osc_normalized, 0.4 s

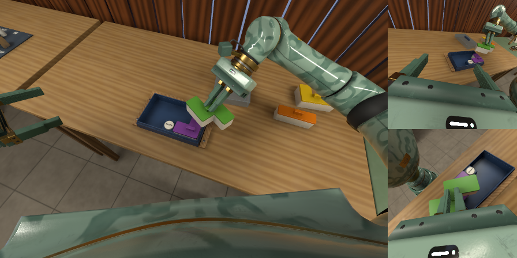R 409 -76 146, -37 61 -70, 85 52 0, 11. L 390 327 211, 60 -75 -29, -78 -63 0, 110. Base. Camera 141 -5 509, 47 -4 -88, -8 -100 0

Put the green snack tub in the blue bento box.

[0.143, 0.179, -0.004, -0.002, -0.012, 0.455, 0.86, 0.000, 0.000, 0.000, 0.000, 0.000, 0.000, -1.00, 0.000, 0.000, 0.000]
